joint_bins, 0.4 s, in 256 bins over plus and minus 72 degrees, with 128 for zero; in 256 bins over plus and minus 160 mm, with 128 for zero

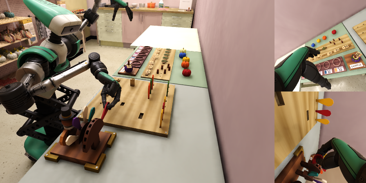R joints 102 84 -67 125 30 -105 14, 500 -493 99, -16 -84 -52, 98 -18 0, 1, tips 14 38 124, 23 54 126, 6 53 125, -10 43 56, -22 42 51. L joints 155 47 -82 91 95 -104 45, 519 197 312, 0 0 -100, -100 0 0, 96, tips 15 12 123, 21 -106 124, 4 -106 125, -13 -107 122, -28 -104 102. Torso joints 86. Base. Camera 602 -1051 502, 2 86 -52, 100 -1 2

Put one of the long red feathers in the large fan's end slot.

128 129 129 128 130 129 129 0 128 126 128 128 128 128 128 128 128 128 128 128 128 128 128 128 128 128 128 128 128 128 255 128 128 128 128 128 128 128 128 128 128 128 128 128 128 128 128 128 128 128
